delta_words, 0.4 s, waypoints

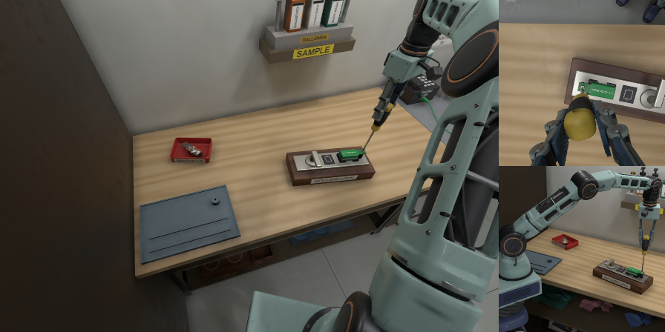R 407 470 595, 1 100 -1, -83 0 -55, 31. Base. Head 12 51. Camera 736, 0 78 63, 100 0 0

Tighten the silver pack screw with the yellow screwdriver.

R left 1 up 5 near 2 ccw 28 close 31 B500500500 E499500
